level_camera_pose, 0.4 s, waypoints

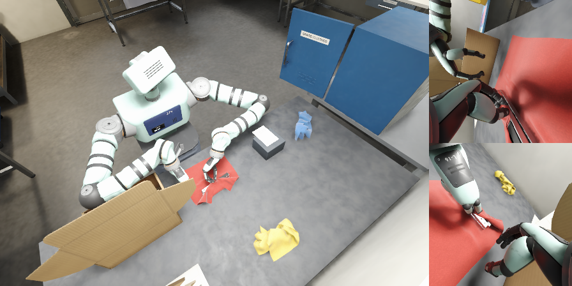R -196 853 437, -8 99 11, 60 14 -79, 39, tips 12 14 105, 18 65 106, 3 66 106. L -71 889 471, 25 88 -40, 84 1 54, 0, tips 11 -36 103, 18 -47 105, 3 -47 104. Base. Camera 925, -6 79 61, 100 7 0
R451713359492599511560514421039t500500500i500500500m500500500 L482722368525588460584501554000t500500500i500500500m500500500 B500500500

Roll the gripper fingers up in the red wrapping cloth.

R451713359492599511560514421040 L482726369525588460584500554001t502497499i500503499m500501500
